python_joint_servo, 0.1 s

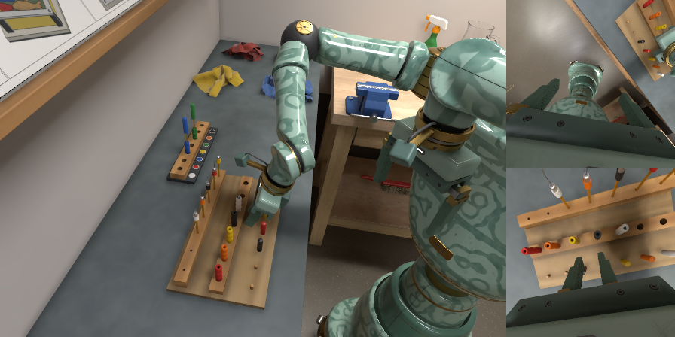R joints 107 41 -122 110 93 -83 133, 495 -245 960, 28 -21 -94, -57 -82 1, 28. L joints 128 13 -93 104 -92 105 -124, 349 -3 1199, 0 0 -100, 0 -100 0, 110. Torso joints 366. Base. Camera 737 231 1587, -33 -67 -67, -91 41 4
right.servo_j([1.869, 0.718, -2.130, 1.920, 1.616, -1.449, 2.326])
right.gripper.move(0.028)
left.servo_j([2.228, 0.232, -1.629, 1.822, -1.603, 1.832, -2.161])
left.gripper.move(0.110)
torso.move(0.366)
base.move(0.000, 0.000, 0.000)

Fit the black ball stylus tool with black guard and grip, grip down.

right.servo_j([1.821, 0.627, -2.124, 1.896, 1.591, -1.443, 2.406])
left.servo_j([2.228, 0.231, -1.628, 1.821, -1.603, 1.831, -2.160])
